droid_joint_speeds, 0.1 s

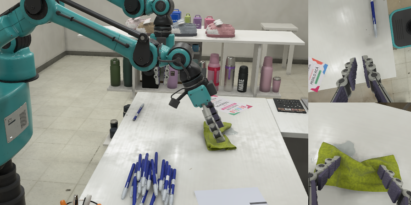R joints 4 60 113 2 61 -4, 863 -222 936, 48 0 -88, 0 -100 -1, 90. L joints -9 40 111 6 88 -81, 658 45 1010, 1 -11 -99, -100 0 -1, 15. Torso joints 166. Camera 802 -1243 1402, -12 93 -35, 99 13 1

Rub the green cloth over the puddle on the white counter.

[-0.16, 0.05, -0.05, -0.08, 0.00, 0.18, 0.23, 0.00, -0.01, 0.00, 0.00, 0.00, 0.00, 0.87, 0.000]
